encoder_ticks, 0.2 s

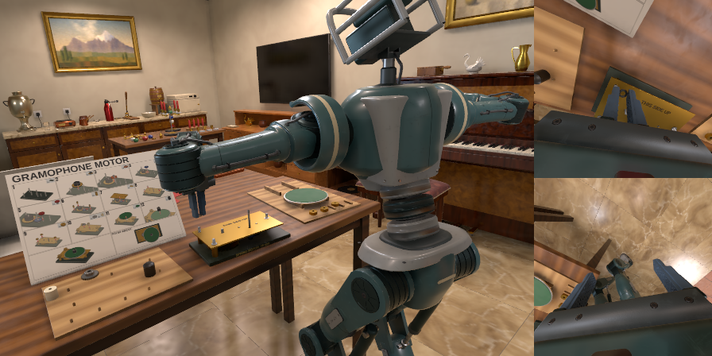R joints 112 99 -100 136 -83 101 -106, 267 -371 975, 0 0 -100, -58 -82 0, 101. L joints 113 99 -115 120 86 -89 41, 314 445 905, 1 -1 -100, 33 -94 1, 14. Torso joints 362. Base. Camera -621 671 1272, 86 -42 -28, -45 -89 -6
3327,3171,914,3598,1105,3199,837,101,3329,3171,741,3409,3028,1036,2517,14,362,0,0,2048

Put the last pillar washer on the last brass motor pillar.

3326,3171,913,3598,1104,3198,837,101,3357,3196,694,3401,3003,1045,2496,12,362,0,0,2048
